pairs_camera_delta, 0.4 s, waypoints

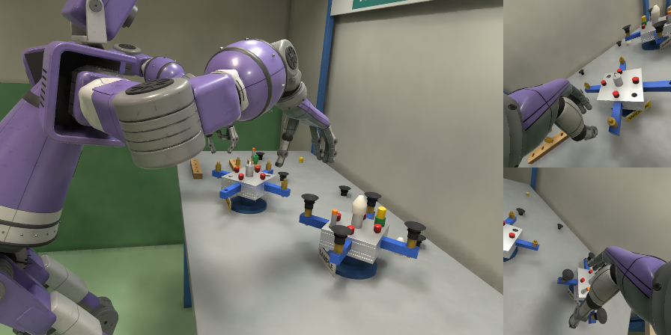R 107 -19 790, -6 95 31, 84 -12 53, 96, tips 15 -12 123, 21 106 124, 4 106 125, -13 107 122. L -97 -60 1199, 0 97 23, -99 3 -10, 35, tips 15 -22 124, 23 -72 125, 7 -71 125, -10 -40 66. Base. Camera 468, 6 -95 -31

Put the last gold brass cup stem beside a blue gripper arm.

R: position x=+0 y=-1 z=+0 thumb thumb_x=+0 thumb_y=+0 thumb_z=+0 ring ring_x=+0 ring_y=+0 ring_z=+0 | L: position x=+33 y=-23 z=+144 rotation rx=+3.0 ry=-2.4 rz=+2.0 grip=+1 thumb thumb_x=+0 thumb_y=+0 thumb_z=+0 index index_x=+0 index_y=-1 index_z=+0 middle middle_x=+0 middle_y=+0 middle_z=+0 ring ring_x=+0 ring_y=-1 ring_z=-1 | base forward=+0 left=+0 turn_left=+0.0
